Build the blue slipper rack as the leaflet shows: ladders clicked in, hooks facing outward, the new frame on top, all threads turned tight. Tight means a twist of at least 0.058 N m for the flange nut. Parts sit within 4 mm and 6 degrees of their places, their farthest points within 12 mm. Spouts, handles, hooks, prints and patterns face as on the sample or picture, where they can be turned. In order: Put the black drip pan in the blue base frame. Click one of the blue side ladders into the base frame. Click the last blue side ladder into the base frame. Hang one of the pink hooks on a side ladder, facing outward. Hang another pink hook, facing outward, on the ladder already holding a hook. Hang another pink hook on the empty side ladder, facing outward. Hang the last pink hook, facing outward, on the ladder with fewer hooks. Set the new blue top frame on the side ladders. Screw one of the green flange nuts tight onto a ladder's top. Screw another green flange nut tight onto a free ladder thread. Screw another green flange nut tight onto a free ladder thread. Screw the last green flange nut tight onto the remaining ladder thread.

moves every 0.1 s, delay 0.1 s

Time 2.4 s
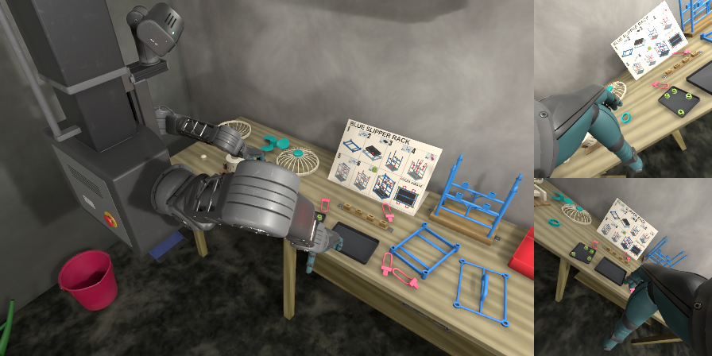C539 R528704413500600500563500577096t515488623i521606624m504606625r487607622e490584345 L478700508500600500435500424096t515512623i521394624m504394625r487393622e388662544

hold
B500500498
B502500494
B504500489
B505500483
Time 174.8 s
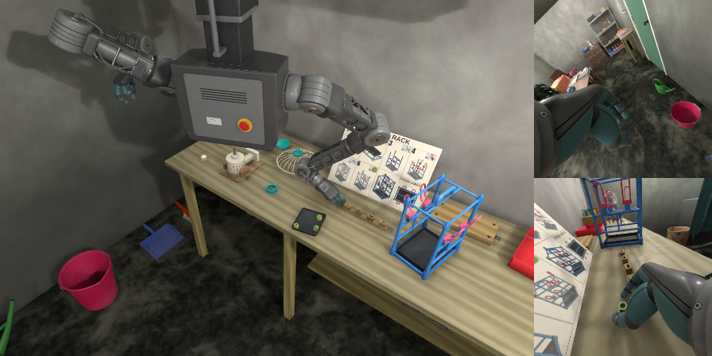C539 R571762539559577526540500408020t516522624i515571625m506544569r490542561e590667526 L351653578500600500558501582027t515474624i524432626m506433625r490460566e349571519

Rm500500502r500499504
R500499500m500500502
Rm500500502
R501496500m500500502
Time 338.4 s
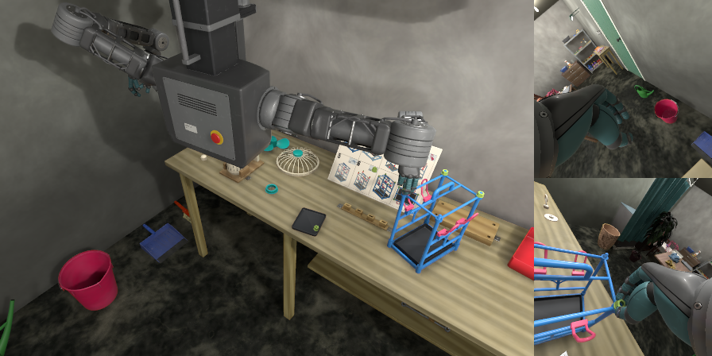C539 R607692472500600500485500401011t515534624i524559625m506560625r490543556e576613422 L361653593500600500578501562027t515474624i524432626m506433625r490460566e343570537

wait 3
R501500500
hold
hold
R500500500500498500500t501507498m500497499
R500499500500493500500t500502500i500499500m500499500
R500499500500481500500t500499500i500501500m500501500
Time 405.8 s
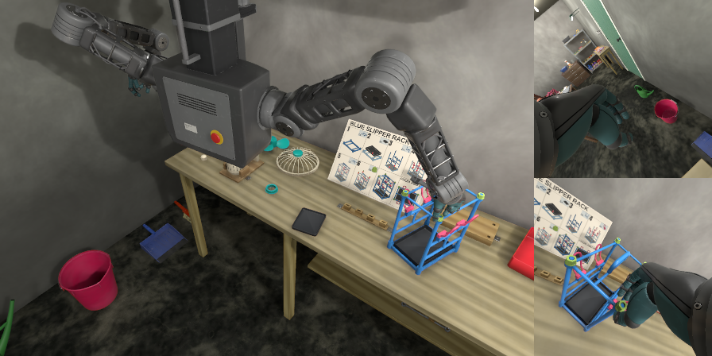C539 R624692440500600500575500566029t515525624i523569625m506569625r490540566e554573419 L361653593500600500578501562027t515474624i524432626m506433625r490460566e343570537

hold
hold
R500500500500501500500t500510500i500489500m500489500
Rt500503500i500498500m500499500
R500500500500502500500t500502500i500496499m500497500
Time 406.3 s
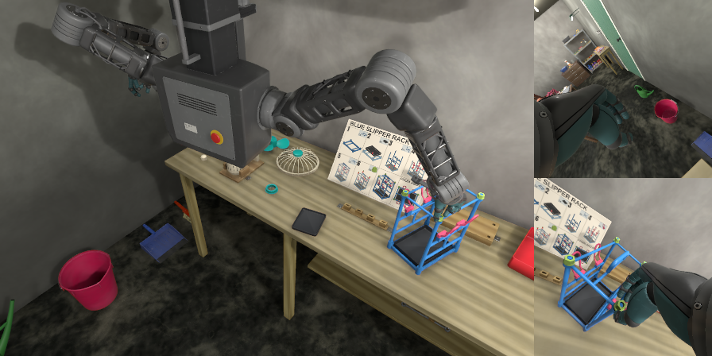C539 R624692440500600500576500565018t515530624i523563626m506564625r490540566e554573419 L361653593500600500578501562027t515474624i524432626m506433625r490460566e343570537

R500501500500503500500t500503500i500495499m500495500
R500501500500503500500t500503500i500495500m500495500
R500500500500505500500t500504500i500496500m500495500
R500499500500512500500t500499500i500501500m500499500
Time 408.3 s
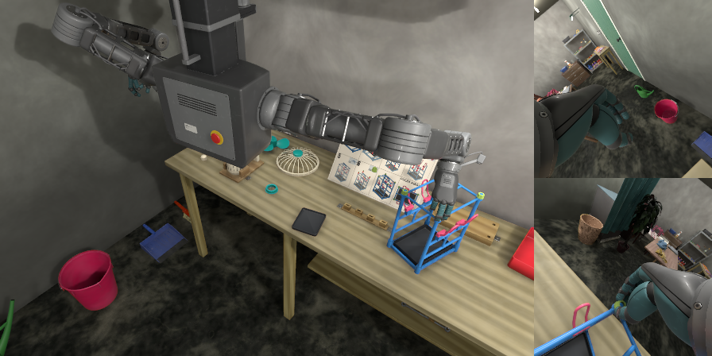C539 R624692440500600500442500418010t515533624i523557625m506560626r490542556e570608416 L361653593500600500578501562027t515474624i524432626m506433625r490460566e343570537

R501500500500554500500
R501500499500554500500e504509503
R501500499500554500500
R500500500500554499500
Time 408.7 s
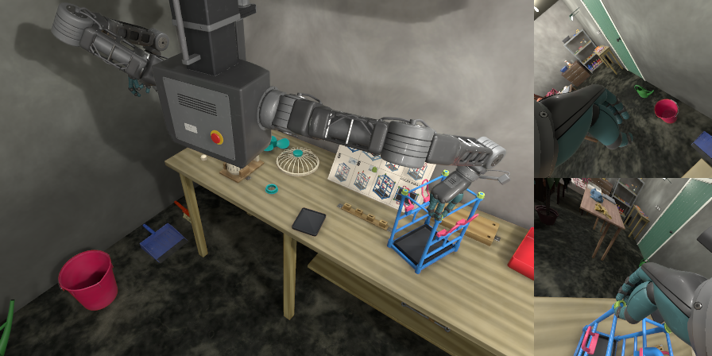C539 R624692440500600500401500486010t515533624i523557625m506560625r490542556e573612419 L361653593500600500578500562027t515474624i524432626m506433625r490460566e343570537

R500500499500555499500
R500500499500555500500t499510497i500497499m500493497r500501500e484493486
R500500499500554500500
R499501500500554500500
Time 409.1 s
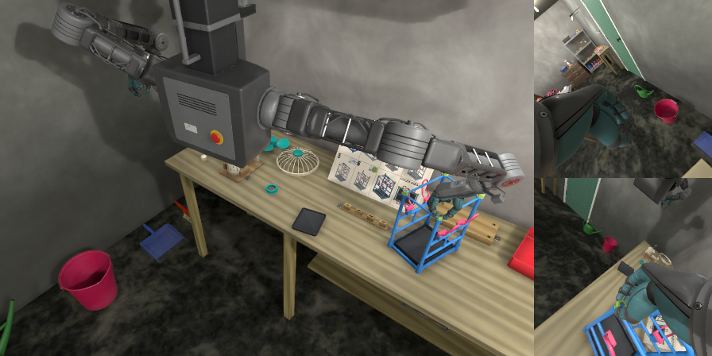C539 R624692440500600500422500563010t515533624i524557625m506560625r490543556e567609413 L361653593500600500578500562027t515474624i524432626m506433625r490460566e343570537

R499501499500554500500e468486478
R499500499500554499500
R499501499500554499500
R499501499500554499500
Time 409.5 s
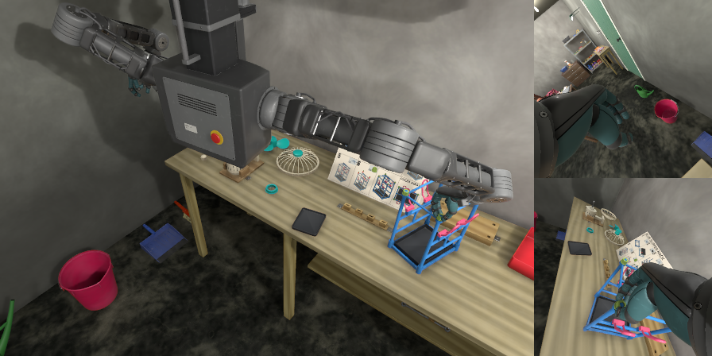C539 R624692440500600500493500600010t514534624i524557625m506560625r490543556e554601404 L361653593500600500578501562027t515474624i524432626m506433625r490460566e343570537

R498500499500554499500
R498501500500554499500e473468499
R498500500500554499500
R498500500500553499500
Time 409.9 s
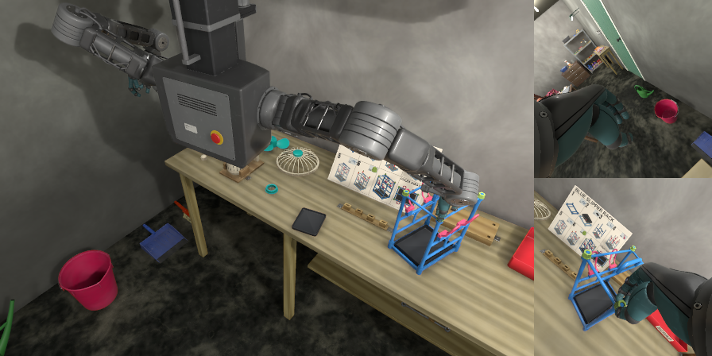C539 R624692440500600500568500573010t514534624i524557624m506560625r490543556e543587404 L361654593500600500578501562027t515474624i524432626m506433625r490460566e343571537

R498500500500550500500
R499499501500548500500
R500499501500549499500
R500499500499551499500e535473554
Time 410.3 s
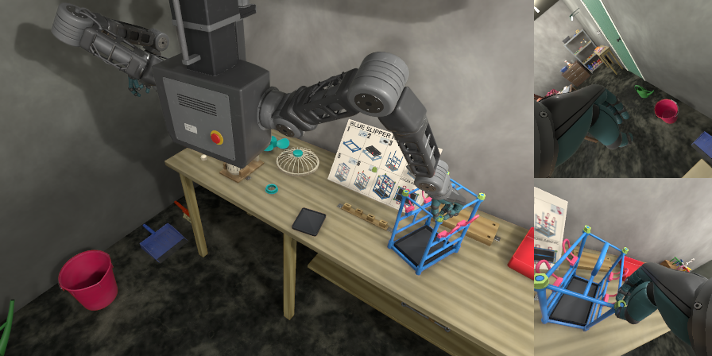C539 R624692440500600501600500507010t514533624i524557624m506560625r490543556e552570422 L361653593499600500578501562027t515474624i524432626m506433625r490460566e343571537

R500499499499550500500
R500499499500548500500t501510497
R500499499500546500500
R500499500499545500500
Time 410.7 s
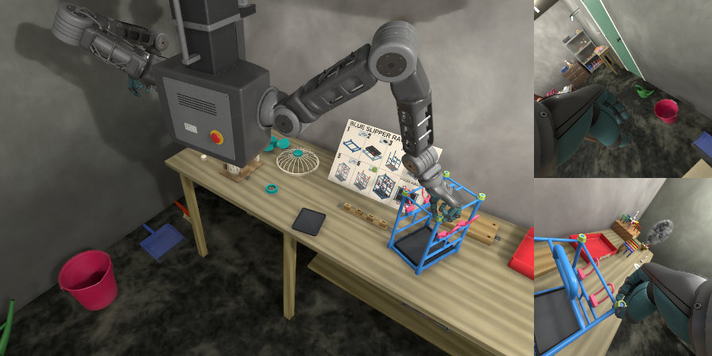C539 R624692440500600500579500439010t515533624i524557625m506560626r490543556e564564443 L361653593499600500578501562027t515474624i524432626m506433625r490460566e343570537

R500499500499545500500
R500499500500549500500
R500500500501553500500
R500500501501554500500
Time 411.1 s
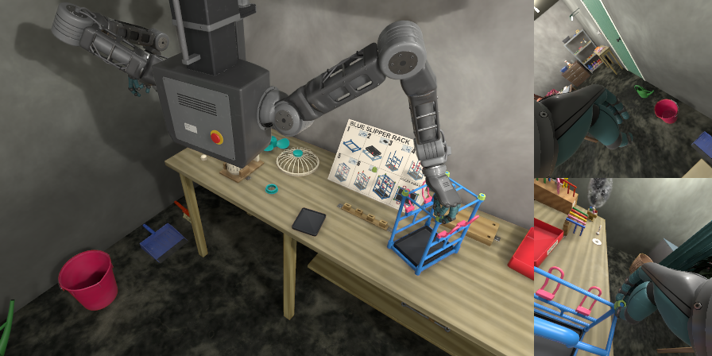C539 R624692440501600500518500402010t515534624i524557625m506560626r490543556e571570447 L361653593500600500578501562027t515474624i524432626m506433625r490460566e343570537

R499500501500553501500
R499500500500549501500
R500500500500540500500
R501500500500522500500
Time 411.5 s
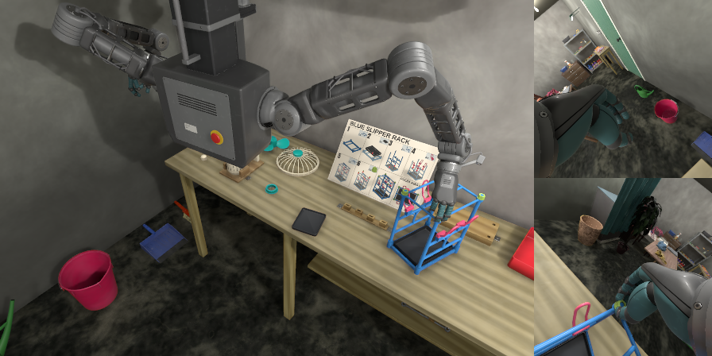C539 R624692440500600500449500414010t515534624i524557625m506560626r490543556e577580444 L361653593500600500578501562027t515474624i524432626m506433625r490460566e343570537

hold
R500500500t501507498i499499500m500494497
hold
R500499500500499500500t501504499i500499500m500496498
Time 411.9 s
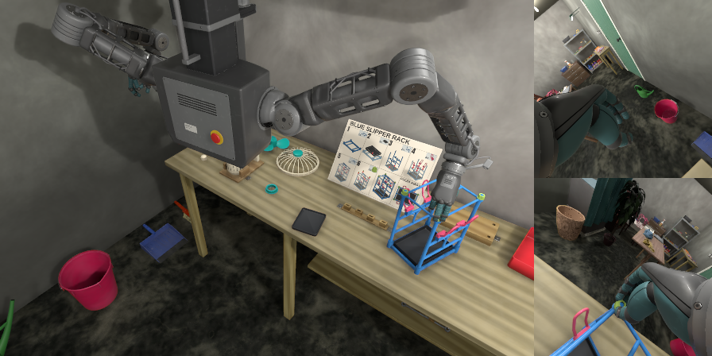C539 R624693441500600500444500417010t515533624i523558625m507560625r490543556e577581443 L361653593500600500578501562027t515474624i524432626m506433625r490460566e343570537

R500499500500496500500t500501500i500499500m500499500
R501499500500490500500t499499500i500501500m500501500
R501499500500478500500t499497500i500503500m500504500
R500499500500466500500t499494500i500507500m500507500r500499501e491481508
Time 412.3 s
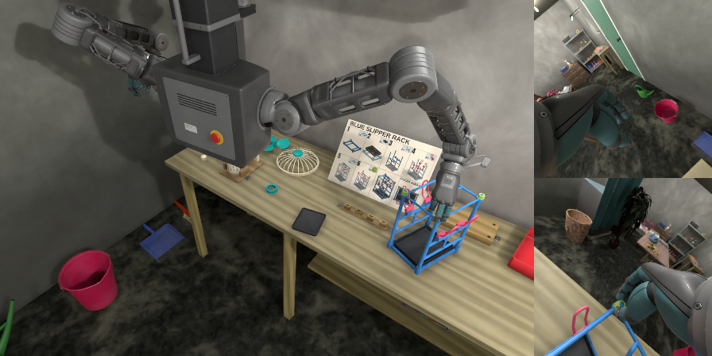C539 R624692440500600500459500409014t515532624i524559625m507562626r490543556e576579444 L361653593500600500578501562027t515474624i524432626m506433625r490460566e343570537

R500499500500456500500t500492500i500509500m500508500r500498505
R499499499500450500500t500495500m500505500r500499505
R500499499501448500500r500499505
R500499500501448500500r500499505e484478507
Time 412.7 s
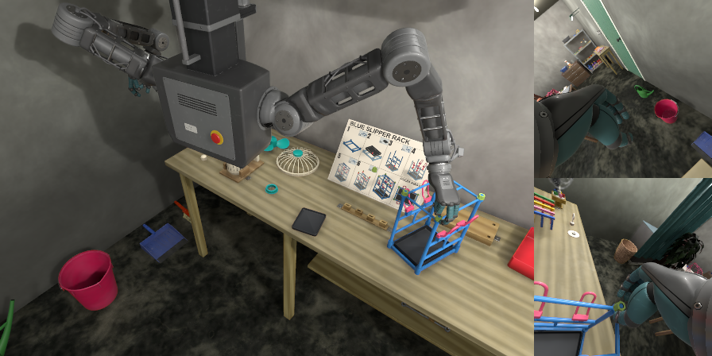C539 R624692440500600500529500404029t515525624i524568625m507569626r490542561e570569446 L361653593500600500578501562027t515474624i524432626m506433625r490460566e343570537

R500499500500450500500r500499505e482485492
R499500501500451500500e479494474
R500501501500452500500
R501500500500452500500
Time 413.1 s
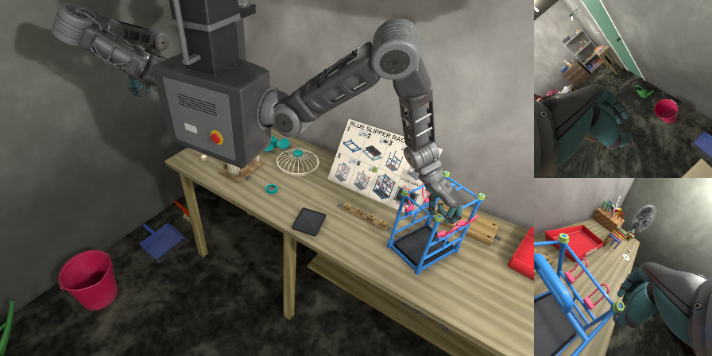C539 R624692440500600500586500450029t515525624i524568625m507569626r490541566e562565438 L361654593500600500578501562027t515474624i524432626m506433625r490460566e343571537

R501500500501450500500
R500501500501448500500
R500501500500447500500
R501501500500447500500
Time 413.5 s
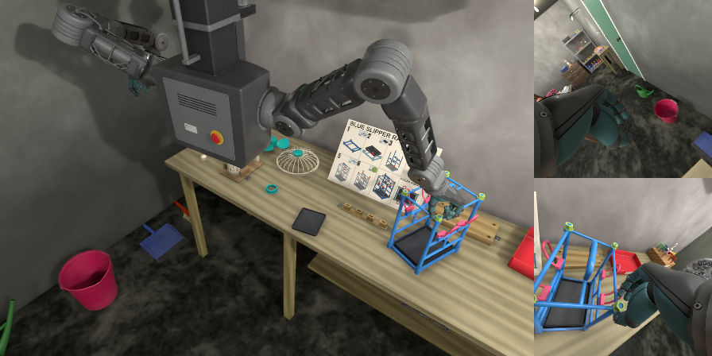C539 R624692440499600500597501524029t515525624i524568625m507569626r490541566e549573416 L361653593500600500578500562027t515474624i524432626m506433625r490460566e343571536

R501500500500447500500
R501500500501448500500
R501500500501448500500
R500500501500447500500e515537491
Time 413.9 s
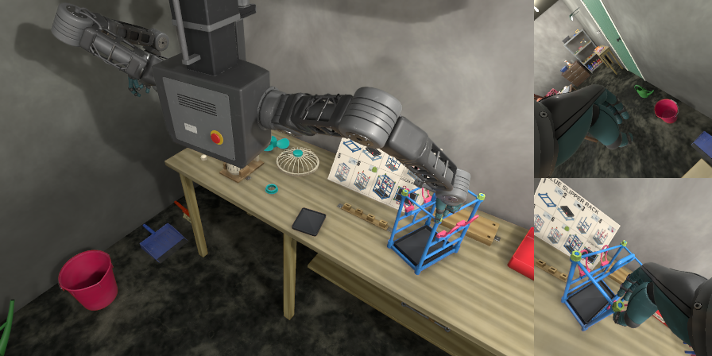C539 R624692440500600500551500586029t515525624i524568625m507569626r490541566e545590403 L361653593500600500578500562027t515474624i524432626m506433625r490460566e343571536

R500500501500447501500
R500500501500447501500
R501499501500447501500
R501499501500447501500e535521518
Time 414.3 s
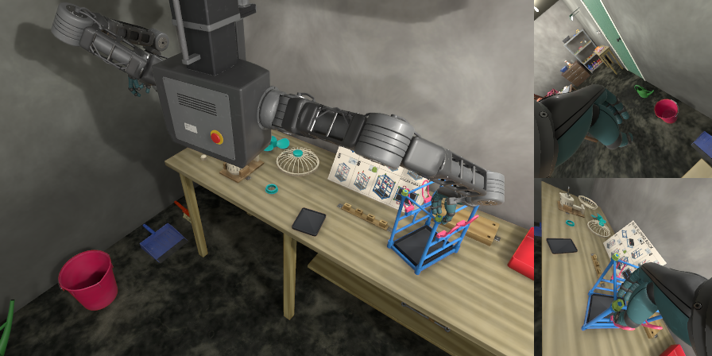C539 R624692440501600500474500597029t515525624i524568625m507569626r490541566e557602406 L361653593500600500578501562027t515474624i524432626m506433625r490460566e343570537

R500500501500447501500
R499500502500448501500
R499500502499448501500
R500500501499447501500
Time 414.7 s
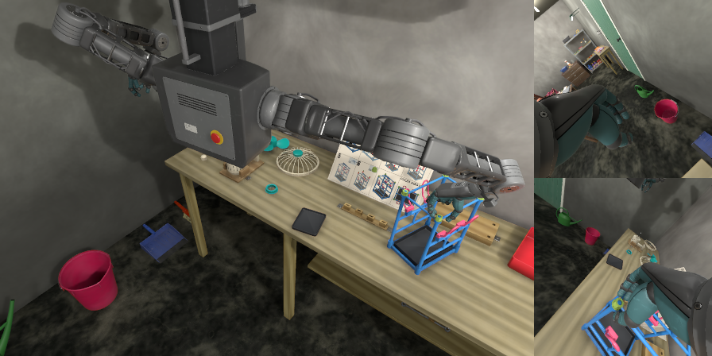C539 R624692440500600500413500550029t515525624i524568625m507569626r490541566e569609415 L361653593500600500578501562027t515474624i524432626m506433625r490460566e343570537

R500500501500447500500e513510511
R500500501500447500500
R499500501499447500500
R499501502499447500500
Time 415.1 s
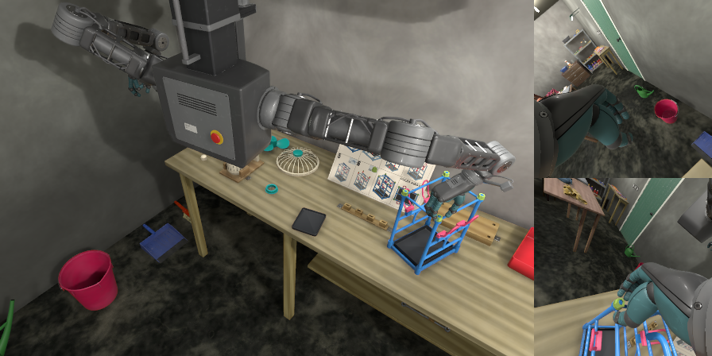C539 R624692440500600500404500472029t515525624i524568625m507569626r490541566e573611419 L361653593500600500578501562027t515474624i524432626m506433625r490460566e343570537

R500500501500447500500
R500500500500447501500e492493493
R499500500500447500500
R499500501500447500500
